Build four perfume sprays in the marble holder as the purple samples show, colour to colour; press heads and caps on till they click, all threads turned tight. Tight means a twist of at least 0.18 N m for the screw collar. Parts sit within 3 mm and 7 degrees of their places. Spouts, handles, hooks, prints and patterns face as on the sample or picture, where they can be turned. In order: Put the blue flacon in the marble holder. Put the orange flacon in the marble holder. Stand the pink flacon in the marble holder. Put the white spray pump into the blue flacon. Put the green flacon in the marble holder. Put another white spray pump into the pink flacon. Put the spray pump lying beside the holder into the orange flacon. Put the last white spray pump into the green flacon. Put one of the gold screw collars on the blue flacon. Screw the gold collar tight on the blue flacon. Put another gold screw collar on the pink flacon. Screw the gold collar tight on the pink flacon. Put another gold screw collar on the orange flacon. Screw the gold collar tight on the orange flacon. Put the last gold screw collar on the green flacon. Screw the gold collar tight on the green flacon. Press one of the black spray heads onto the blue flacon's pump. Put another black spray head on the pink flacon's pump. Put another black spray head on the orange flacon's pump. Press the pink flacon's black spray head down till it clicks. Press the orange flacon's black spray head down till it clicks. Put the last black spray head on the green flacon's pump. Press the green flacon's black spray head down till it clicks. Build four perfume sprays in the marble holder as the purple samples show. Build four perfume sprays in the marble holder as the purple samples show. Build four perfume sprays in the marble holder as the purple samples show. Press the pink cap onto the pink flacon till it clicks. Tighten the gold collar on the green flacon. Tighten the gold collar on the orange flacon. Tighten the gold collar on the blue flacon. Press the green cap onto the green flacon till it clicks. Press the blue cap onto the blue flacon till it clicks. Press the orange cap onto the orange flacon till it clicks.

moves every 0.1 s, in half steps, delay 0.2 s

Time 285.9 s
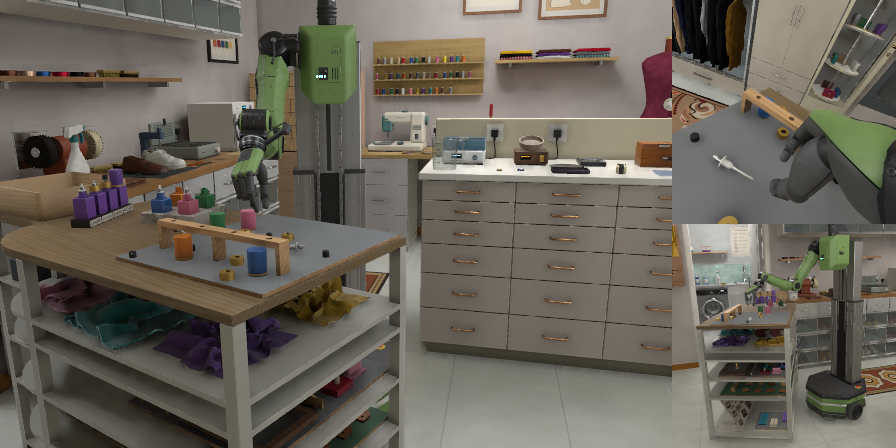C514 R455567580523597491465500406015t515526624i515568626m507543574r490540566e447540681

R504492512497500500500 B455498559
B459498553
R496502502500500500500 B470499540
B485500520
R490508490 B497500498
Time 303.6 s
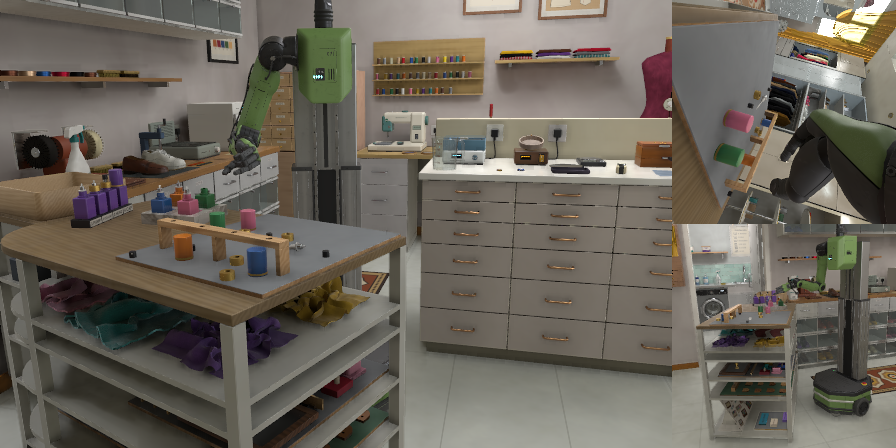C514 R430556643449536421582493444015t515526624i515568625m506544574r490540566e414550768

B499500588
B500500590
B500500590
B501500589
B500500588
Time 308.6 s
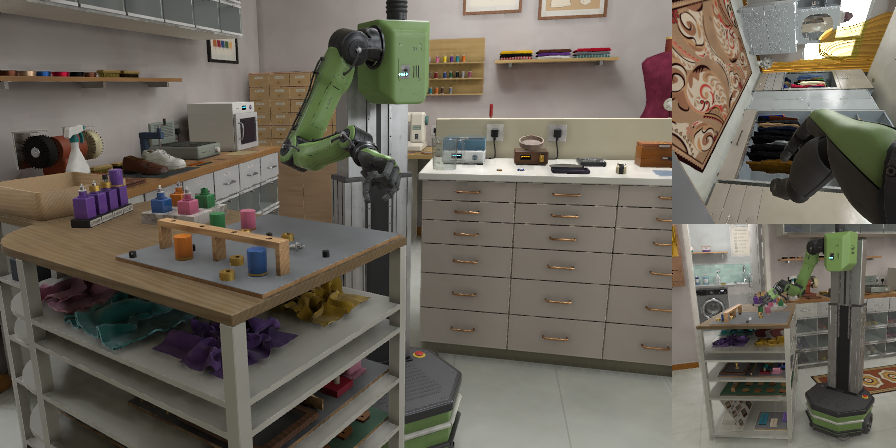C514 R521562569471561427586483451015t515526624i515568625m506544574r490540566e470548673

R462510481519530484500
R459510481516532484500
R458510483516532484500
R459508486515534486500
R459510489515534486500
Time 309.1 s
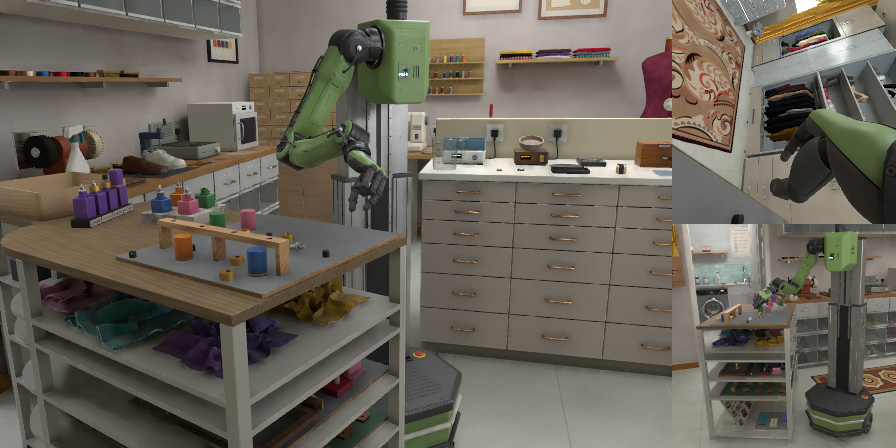C514 R511565565464577447567481428015t515526624i515568625m506544574r490540566e469545665

R456510489514534488500
R455510491511534488500
R456510494511534488500
R456510496511536488500
R458510497510536490500
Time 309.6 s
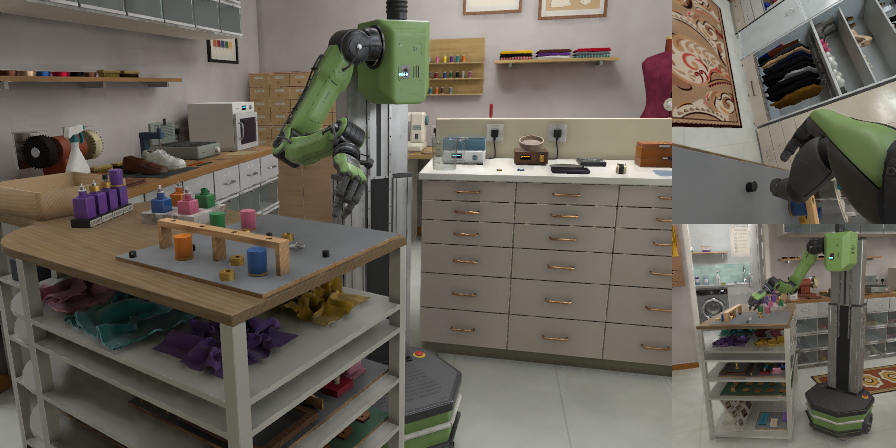C514 R500569563461586468540485409015t515526624i515568625m506544574r490540566e467542659

R457510499508536489500
R457510502507536490500
R456510503507538490500
R458510505507538490500
R459512506506538492500
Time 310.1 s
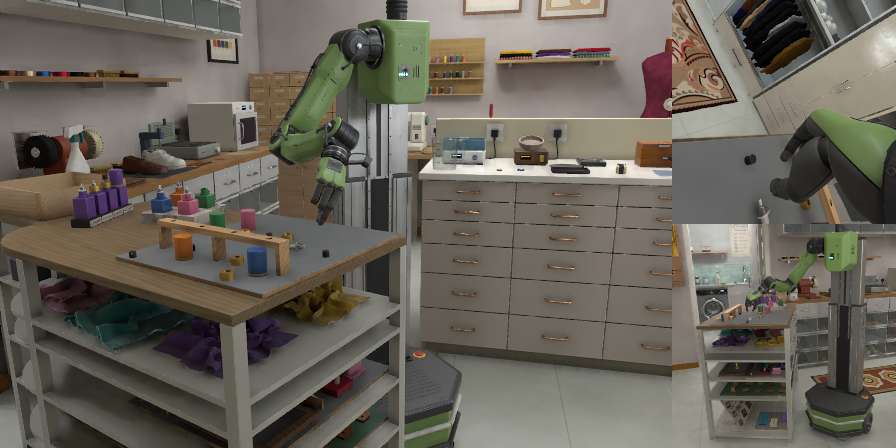C514 R490572564463592487507489401015t515526624i515568625m506544574r490540566e465540655

R461512507505536493500
R464514509505532493500
R467516509503530495500
R473518508503526495500
R477518508502520497500
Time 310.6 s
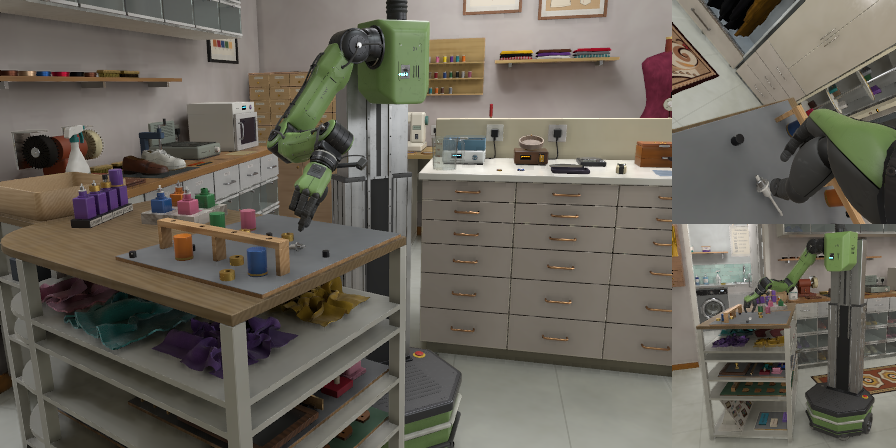C514 R480576566468595503475495403015t515526624i515568625m506544574r490540566e464538653

R483516507502516497500
R487514505501512498500
R493508503
R499504502500502500500
R499500502
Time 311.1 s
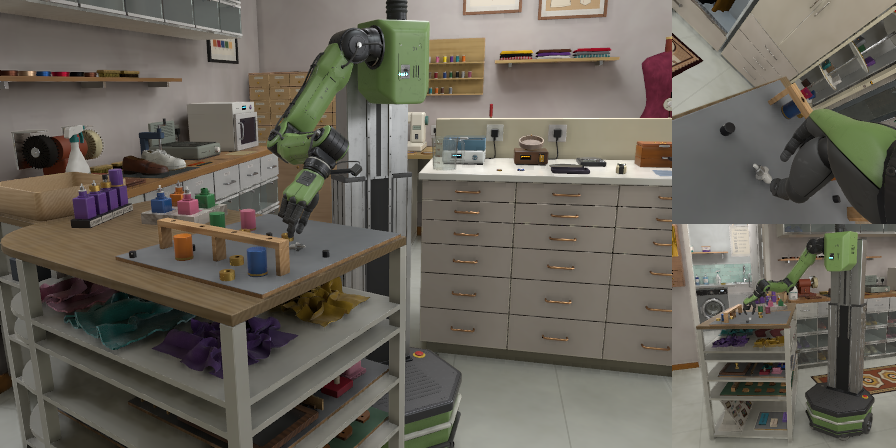C514 R475580568472596509461497408015t515526624i515568625m506544574r490540566e464538652

hold
hold
hold
R503498500
R504498498
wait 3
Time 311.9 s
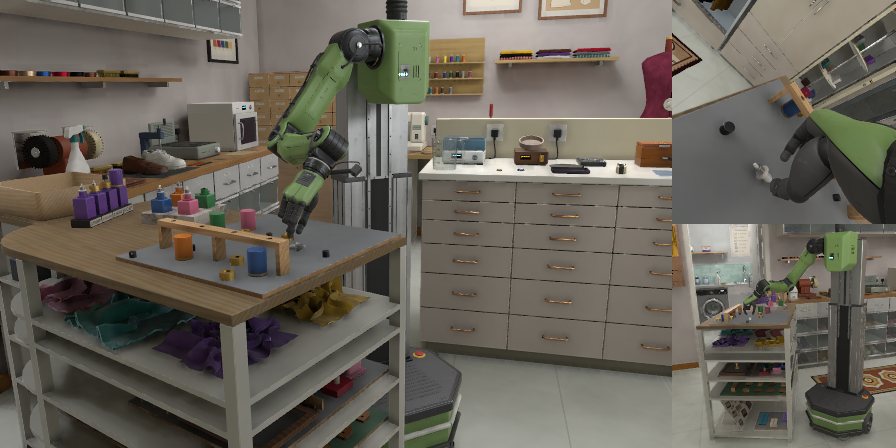C514 R475580568472596509460497408015t515526624i515568625m506544574r490540566e464538652

R507510497500500497500
R512522496501498496500
R513528495502498494500
R511526495
R507522497502498497500
R503518500
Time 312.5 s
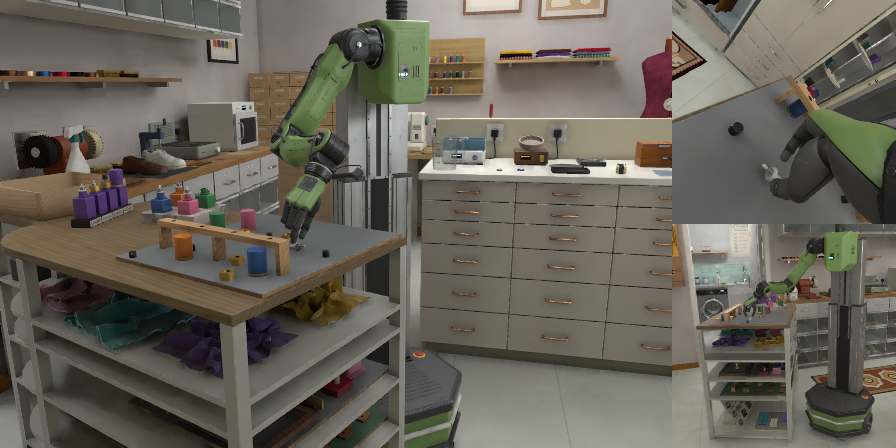C514 R477583567475596510461499408015t515526624i515568625m506544574r490540566e467539652

R500510500
R500504500
hold
hold
Rt501505500i500496500
hold
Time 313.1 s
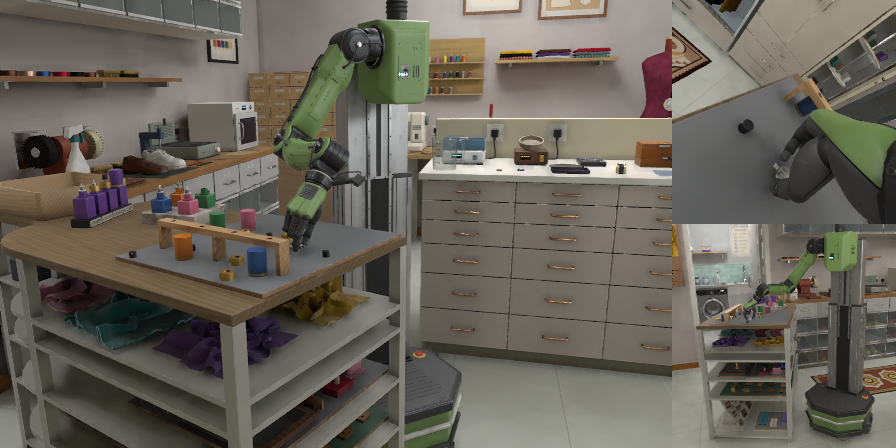C514 R478587567476597511462501408015t515526624i515568625m506544574r490540566e468540652

Ri500496500
Rt500504500i500496500
Ri500496500
Rt500503500i500496500
Rt499504500i500496500
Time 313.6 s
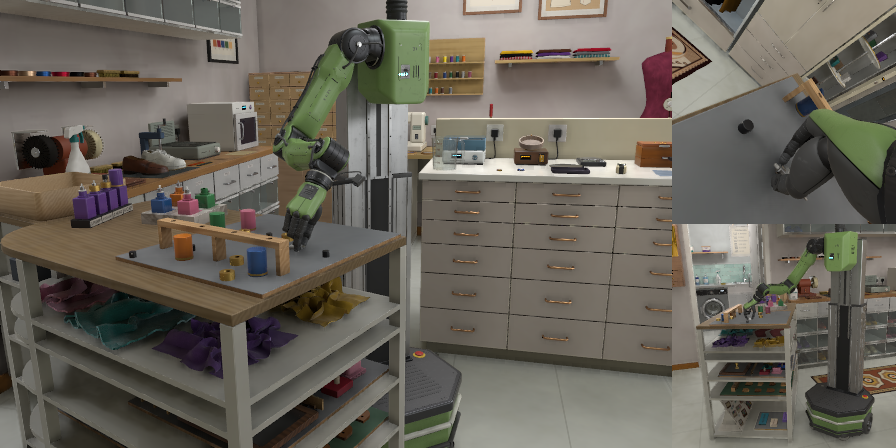C514 R478587567476597511462501408006t515532624i516563625m506544574r490540566e468540652

Rt500504500i501496500
Rt500504500
Rt500503499i500496499
Rt501507497i501492497m500500498r500501498
Rt501509496i501490496m500500497r500500497
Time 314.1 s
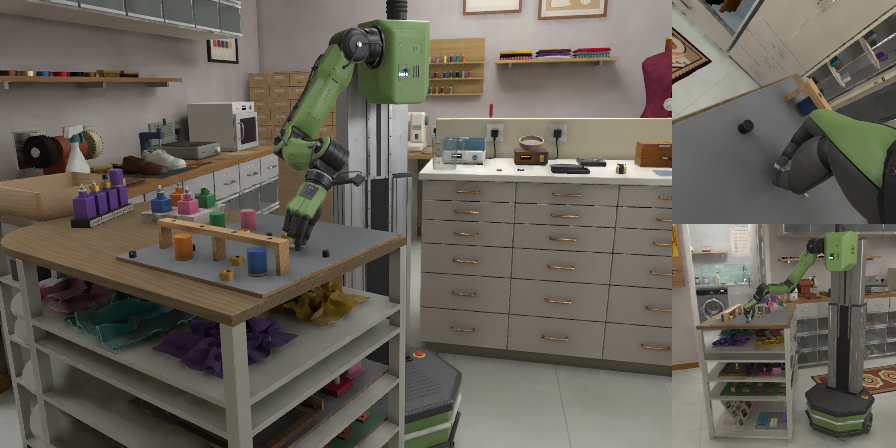C514 R478587567476597510462501408001t515535625i516559626m506544574r490540566e468540652

Rt501506498i501495498m500500497
Rt501504499i501497499m500500497r500500497
Rm500500497r500500497
Ri500496499m500500497
Rt500504499r499501498
hold
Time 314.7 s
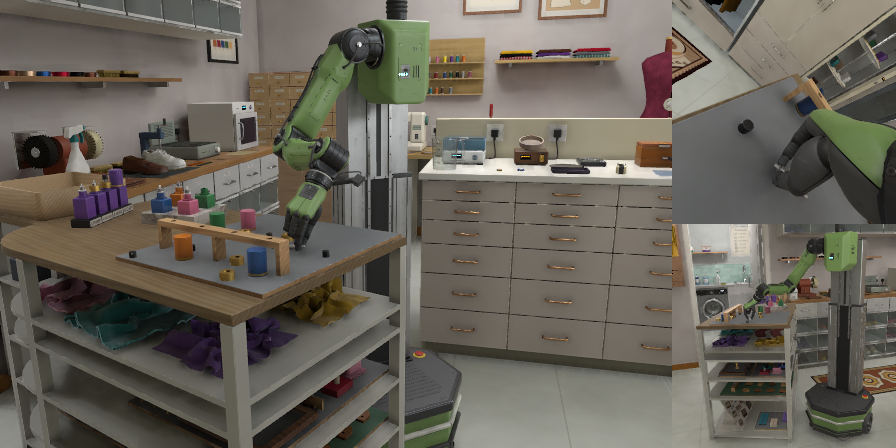C514 R478587567476597511462501408001t515535624i516558625m507544569r490540561e468540652

hold
hold
hold
hold
hold
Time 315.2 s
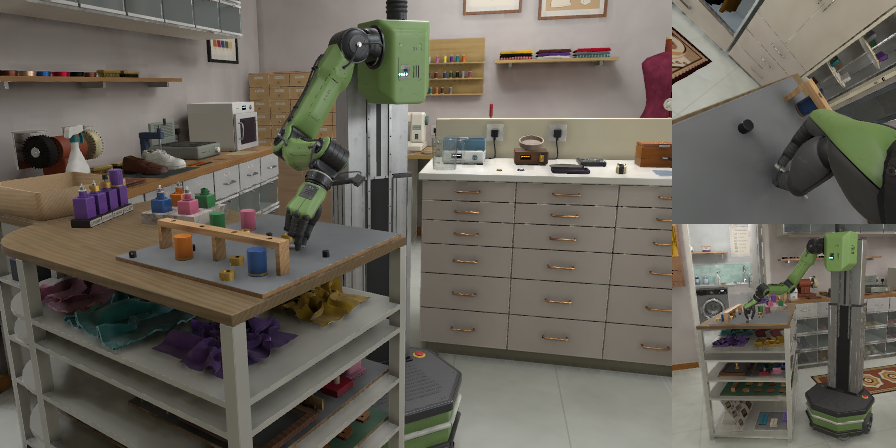C514 R478587567476597511462501408001t515535624i516558625m507544568r490541559e468540652

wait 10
Rt500502499i500498499
Rt501500500i500499500
Rt500499500i500502500
Rt500497500i500503500
Rt500496500i500504500
Rt500493500i499507500m500500502r500500502
Ri499506500r500499504
Rt500496500m500501503r500499505
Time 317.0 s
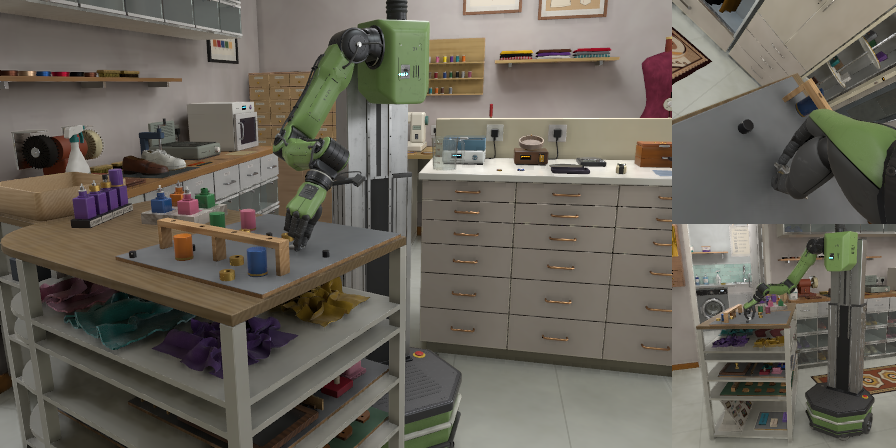C514 R478587567476597511462501408007t515531624i516562625m507544568r490541559e468540652

Ri500502500m500500502
Rm500500502r500500503
Rm499500502
Rm499500502
Rm500500502
hold
Rm500500501
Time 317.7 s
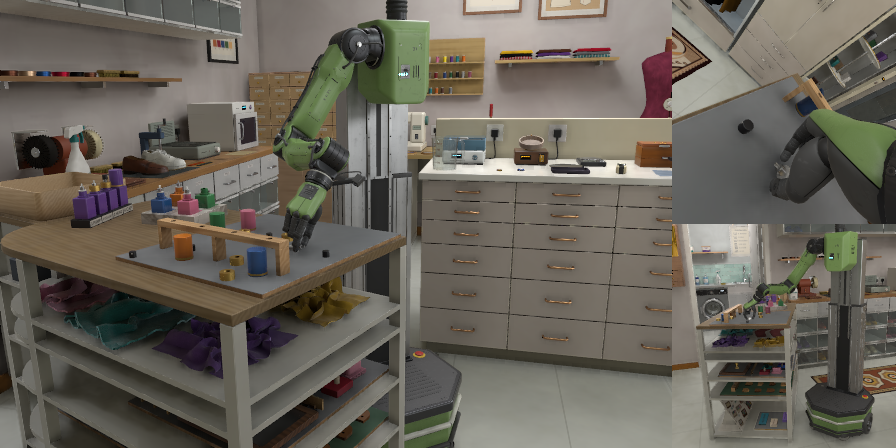C514 R478587567476597511462501408015t515526624i515568625m506544573r490540566e468540652

R499492502500502500500
R496478502499504502500
R492464504498504503500
R489460505497504505500
R491470506498502506500
R493486503499498504500
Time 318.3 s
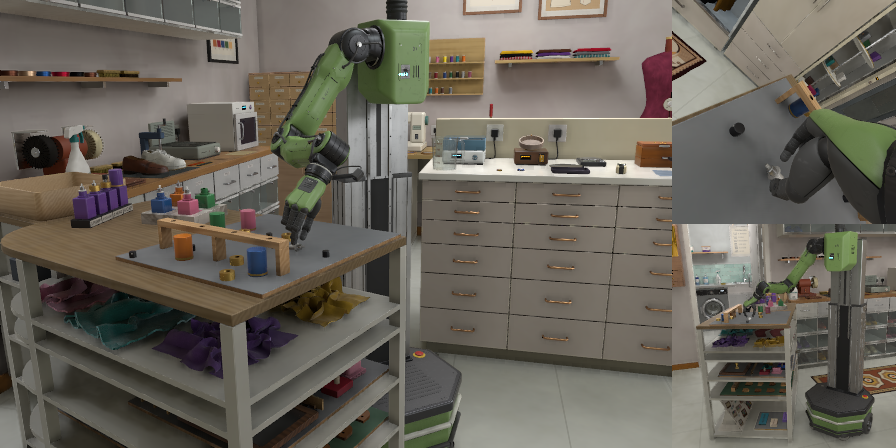C514 R477582567474596510460499408015t515526624i515568625m506544574r490540566e467539652

R496498502
hold
hold
hold
R505512496501498498500
R510524492502496497500
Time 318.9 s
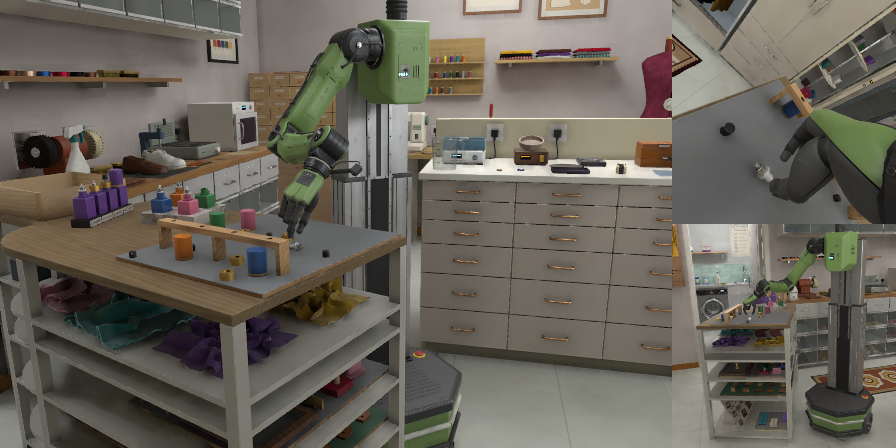C514 R476580568472596509460497408015t515526624i515568625m506544574r490540566e464538652

R512528494502498494500
R509526494501498496500
R505522496
R503518500501498498500
R503510500
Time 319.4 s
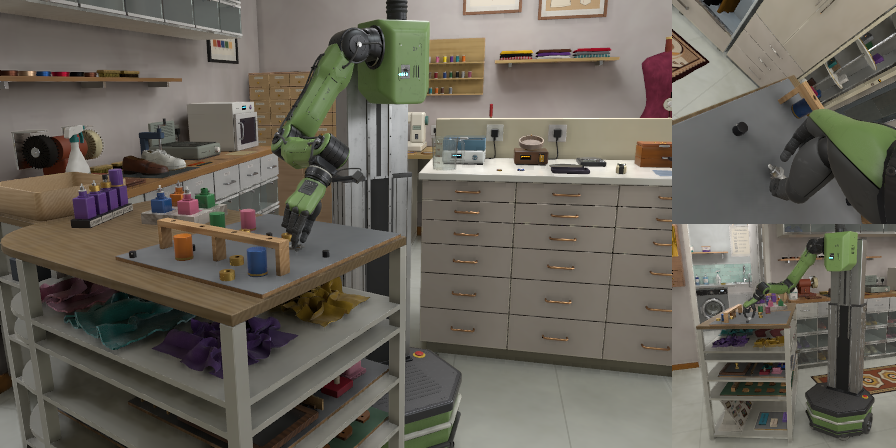C514 R478585566475596510462500407015t515526624i515568625m506544574r490540566e467539652

hold
R500500500
hold
Rt500503500i500496500
Rt500504500
Rt500504500i500496500
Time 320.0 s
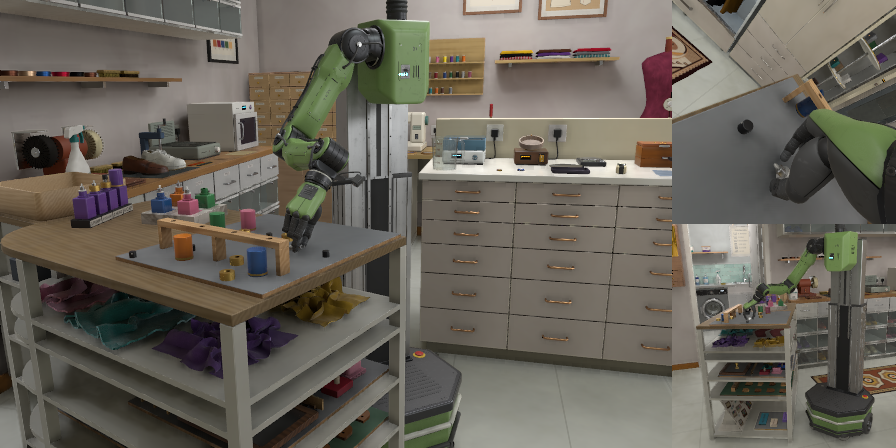C514 R478587566476596510463500407015t515526624i515568625m506544574r490540566e468540652

Rt500504500i500495500
hold
Rt499503500i500495500
Rt500503500i501495500
Rt500503500i501495500
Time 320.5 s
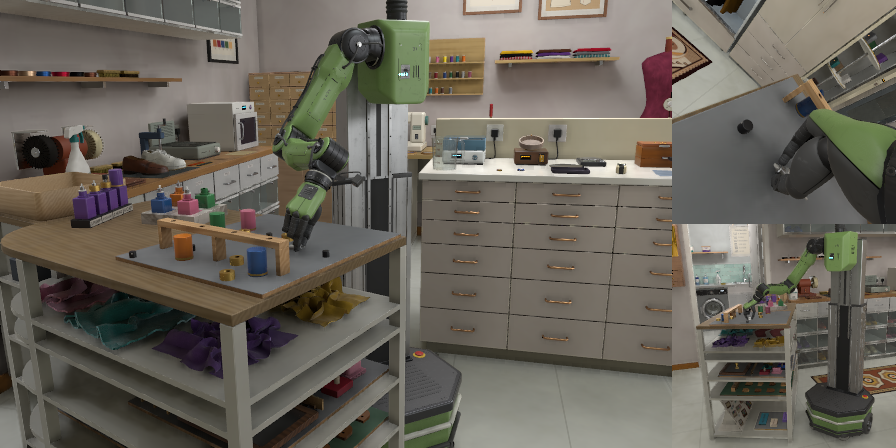C514 R478587566476596510463500407006t515532624i516561625m506544574r490540566e468540652

Rt500504500i501495500
Rt500503499i500496498
Rt501507498i501492497m500500498r500500498
Rt501511496i501489495m500500497r500500497
Rm500500497
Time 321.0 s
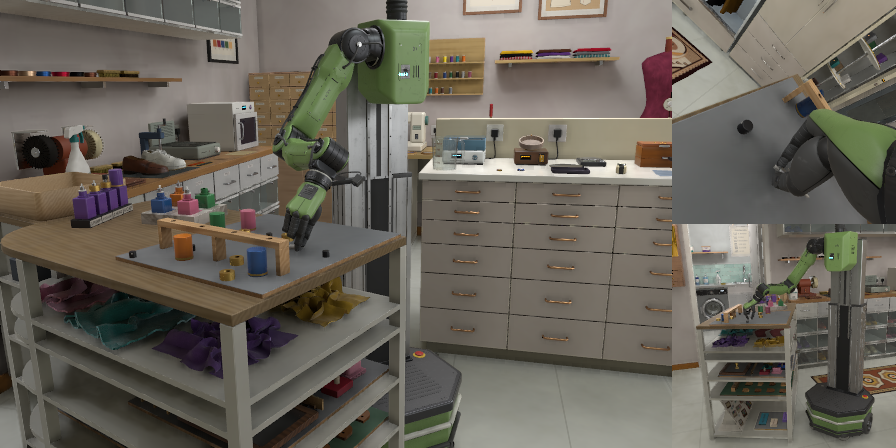C514 R478587566476596510463500407002t515533624i516557626m506544574r490540566e468540652

Rt501512496m500500497r500500497
Ri502490497m500500497r500500497
Rm500500497
Rt501511497m500500497r500501497
Rr500498500
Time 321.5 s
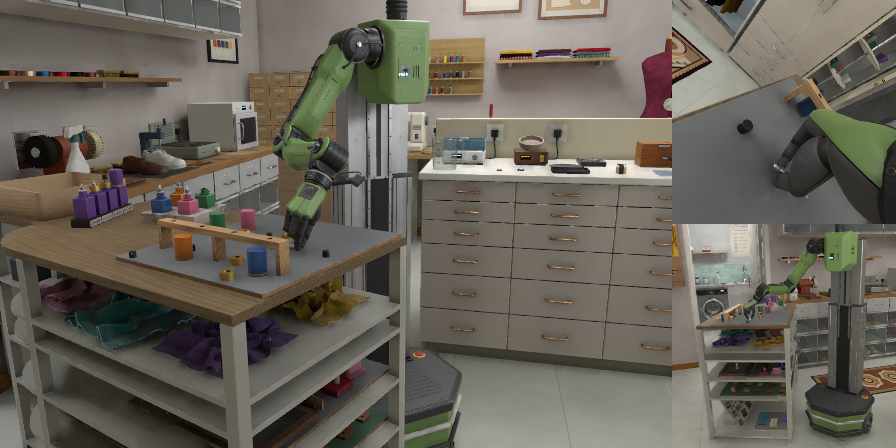C514 R478587566476596510463500407001t515535624i516557625m506544569r490540561e468540652

Ri501489496r500499501
Rm500500499
Rr500499501
hold
hold
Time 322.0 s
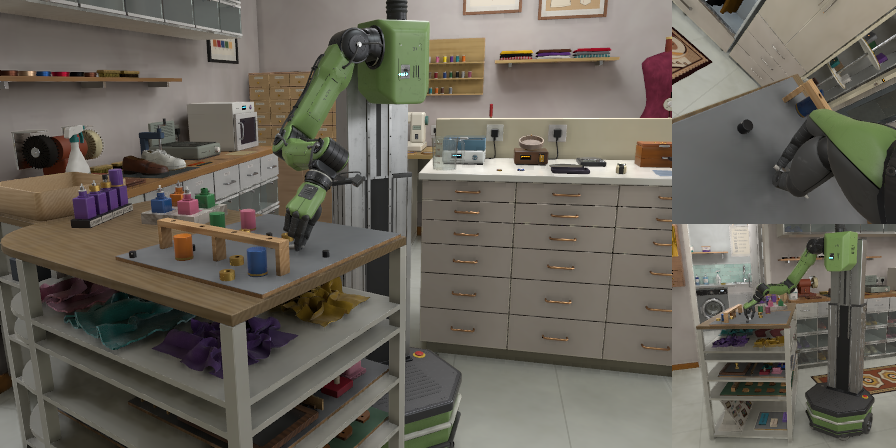C514 R478587566476596510463500407001t515535624i516556625m506544566r490539561e468540652

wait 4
R500484500499502502500
R501468498499504502500
R502446497498506503500
R501432498497506505500
R501420498497508508500
R502414501498508506500
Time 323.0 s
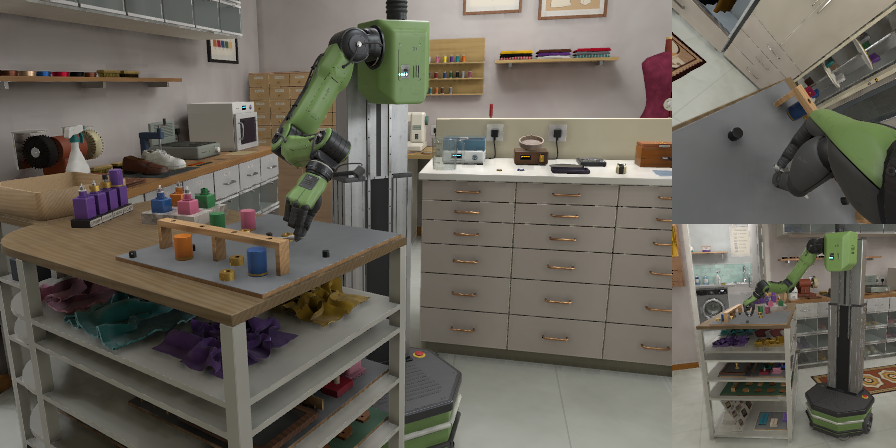C514 R478580566474596510460498408001t515535624i516556625m506545566r490538561e467539651

R502414501498508506500
R502422501498506506500
R499432502499506504500
R499442502499506504500
R499464502
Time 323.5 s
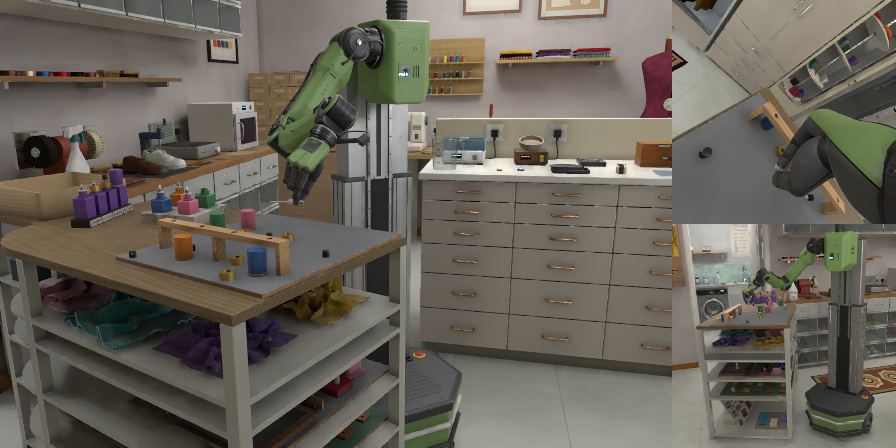C514 R478559566470595509455494411001t515535624i516556625m506545566r490538561e465534645

hold
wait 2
B500500498
B500500493
B500500484
B500500475
